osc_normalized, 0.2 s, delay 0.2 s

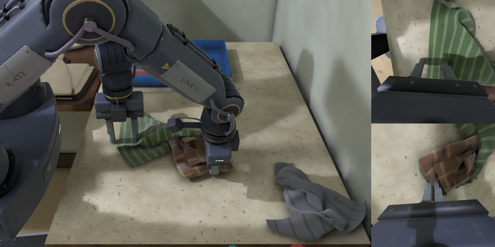R 535 -83 24, 3 24 -97, 6 97 24, 6. L 330 61 16, 0 0 -100, 100 -4 0, 45. Base. Camera 398 -712 611, 9 80 -59, 99 -11 0

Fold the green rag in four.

[0.000, 0.000, 0.000, 0.000, 0.000, 0.000, 0.90, 0.000, 0.000, -0.013, 0.000, 0.000, 0.000, 0.17, 0.000, 0.000, 0.000]
